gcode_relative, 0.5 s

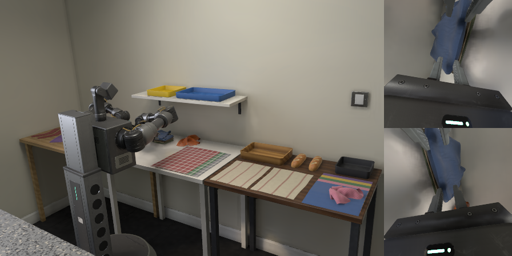R 588 122 871, 83 28 -48, 48 5 87, 26. L 577 223 871, 87 -11 -48, -48 -4 -87, 26. Base. Camera -1051 -1691 1645, 71 64 -29, 65 -75 -6

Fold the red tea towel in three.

T1 G91 G1 X-33.4 Y-6.1 Z13.3 A-0.6 B7.6 C0.1 S25.6
T2 G91 G1 X-33.2 Y-5.2 Z13.5 A-0.7 B7.4 C0.2 S26.4
